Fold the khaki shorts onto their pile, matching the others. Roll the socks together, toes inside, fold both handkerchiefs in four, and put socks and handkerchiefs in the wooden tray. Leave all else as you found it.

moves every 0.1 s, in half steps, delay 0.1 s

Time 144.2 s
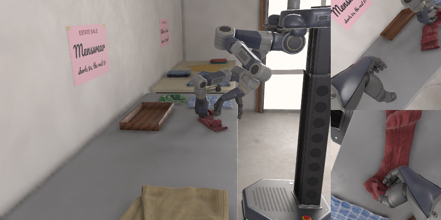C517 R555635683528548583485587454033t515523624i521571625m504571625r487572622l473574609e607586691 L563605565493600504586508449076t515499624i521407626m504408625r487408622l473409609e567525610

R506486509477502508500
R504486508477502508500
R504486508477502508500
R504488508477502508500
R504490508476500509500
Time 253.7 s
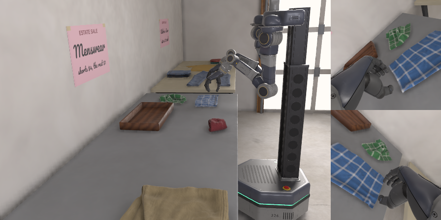C517 R583618799495600501401495514037t515521624i521573625m504573625r487573622l473576609e675607776 L572618737495600501596505473037t515479624i521427625m504427625r487426622l472424609e642609677

R465490517500496500500 L460492498501506498500
R477496511500498500500 L472494497
R488498506500498500500 L485498497500502500500e495498516
R495498504 L496498499
hold
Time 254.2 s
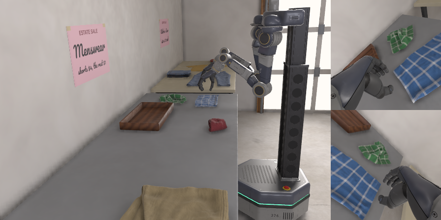C517 R575616803497600500401497510037t515521624i521573625m504573625r487573622l473576609e661609777 L562616736497600502595503468037t515479624i521427625m504427625r487426622l472424609e638608684

hold
L501500498
hold
R496498499500498500500 L496498502
R484496501500494500500 L490498507500502500500
R466496502500490500500 L478496516500504500500
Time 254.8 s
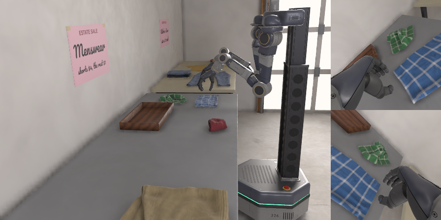C517 R574616804496600500400496509037t515521624i521573625m504573625r487573622l473576609e660609777 L561616737497600502595503468037t515479624i521427625m504427625r487426622l472424609e638608684

R449494505500486500500 L465494524500506500500
R438492507500480500500 L457492531500506500500
R432492507502478501500 L452492534499508502500
R431492506502478501500 L452492534499508502500
R431490506500478500500 L452490534502508501500
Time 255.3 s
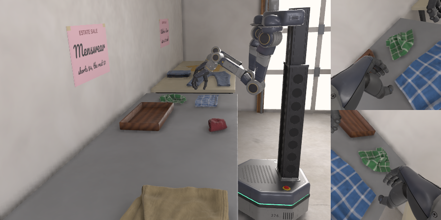C517 R559615806497600500400497494037t515521624i521573625m504573625r487573622l473576609e643607780 L551615744497600501593503463037t515479624i521427625m504427625r487426622l472424609e630605693

R431490506500478500500 L452490534502508501500
R430490508500478503500 L452492534500508500500
R430490508500478503500 L452492534502508501500
R431492506500478500500 L452490534502508501500
R429490505502478501500 L451490533502506501500
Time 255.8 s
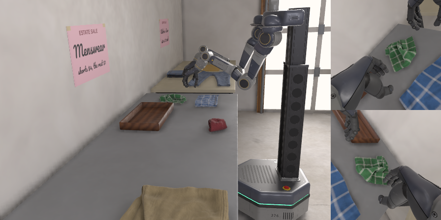C517 R539613808497600499404497472037t515521624i521573625m504573625r487573622l473576609e623599786 L537613754498600502589503455037t515479624i521427625m504427625r487426622l472424609e619599703

R429490505500478503500 L452492534502506501500
R431492506499478502500 L452492534499508502500
R431492506499478502500 L452490534499508502500
R438492507502482501500 L456490530502506501500
R448492504502484501500 L465492524502506501500
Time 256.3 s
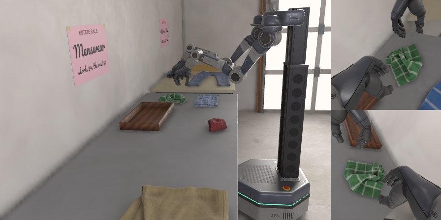C517 R519611810497600498413497452037t515521624i521573625m504573625r487573622l473576609e606584794 L523611765498600501586503449037t515479624i521427625m504427625r487426622l472424609e607589711

R464494501500488503500 L478494516502504501500
R482494501500494503500 L487496508502502501500
R494496498 L496498502
R500498497500500500500 L500496500
L501498498
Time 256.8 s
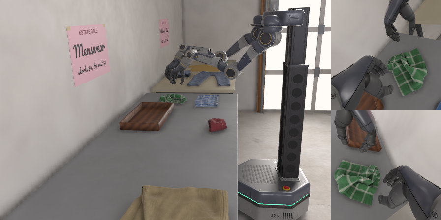C517 R509610811497600498417496444037t515521624i521573625m504573625r487573622l473576609e599573798 L516610769497600502584503446037t515479624i521427625m504427625r487426622l472424609e602584713

hold
hold
hold
R504496495
L504496495
R504498495
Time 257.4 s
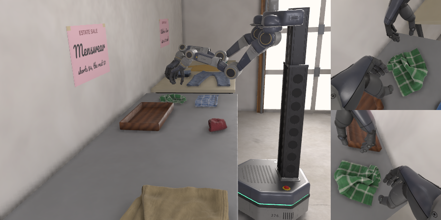C517 R509610811497600498417496444037t515521624i521573625m504573625r487573622l473576609e599573798 L516610769497600502584503446037t515479624i521427625m504427625r487426622l472424609e602584713

hold
hold
hold
R501502498 L503502500
R501514498e496508499 L503514500e501510506
R502528497e497526498 L501532498e501528506
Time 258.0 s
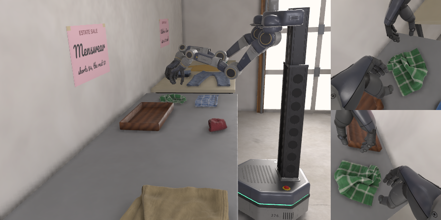C517 R509611811497600498417496444037t515521624i521573625m504573625r487573622l473576609e599573798 L516611769497600502584504446037t515479624i521427625m504427625r487426622l472424609e602584713

R502542497e498538499 L500544497e497538500
R503548500e499538502 L500546497e498540499
R503544500e499536502 L502544497e498540499
R504538498e499536502 L504538498e498538499
R502534497e497534500 L502534497e497536500
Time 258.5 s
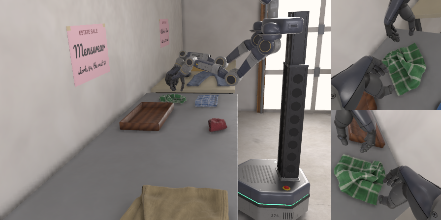C517 R509623811497600498417496444037t515521624i521573625m504573625r487573622l473576609e599584797 L516623769497600502584503446037t515479624i521427625m504427625r487426622l472424609e602594713

R502534497e496534502 L502534497e496536502
R502530497e496534502 L501532498e496536502
R503520500e496528502 L501520498e495528504
hold
R502496497
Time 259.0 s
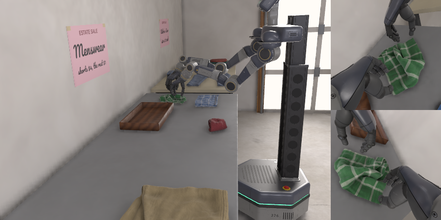C517 R509632811497600498417496444037t515521624i521573625m504573625r487573622l473576609e599594797 L516632769497600502584503446037t515479624i521427625m504427625r487426622l472424609e602605714

hold
R502500497
hold
R501500498 L501502498
R501502498500498500500 L501504498
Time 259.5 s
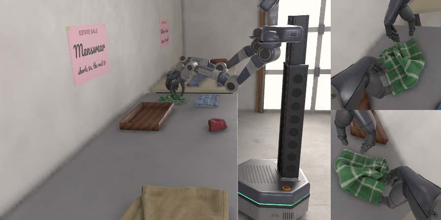C517 R509631811497600498417496444037t515521624i521573625m504573625r487573622l473576609e599594797 L516631769497600502584503446037t515479624i521427625m504427625r487426622l472424609e602605714

R501506498500494500500 L501508498
R498512499502492501500 L500516500
R497520498502490501500i500499500 L499522502
R497524498500488500500 L499526502
R498526499500490500500 L500528500
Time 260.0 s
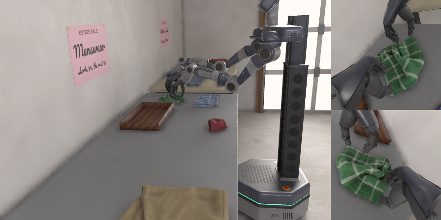C517 R508635811497600498422497438037t515521624i521573625m504573625r487573622l473576609e598592799 L516636770497600502584503446037t515479624i521427625m504427625r487426622l472424609e602605713

R501528498 L501530498
R504530498 L502528497
R504528498 L502526497
R504524498 L501520498
R501514498 L501512498
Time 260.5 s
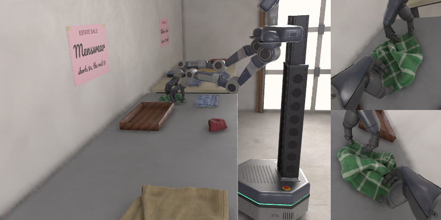C517 R508644811497600498424497435037t515521624i521572625m504573625r487573622l473576609e597590801 L516644770497600502584503446037t515479624i521427625m504427625r487426622l472424609e603607712

R502506497 L501508498
R505508496500498500500
hold
hold
R501508496t500501500r500495500l500495500 Lt501499500r500505500l500505500
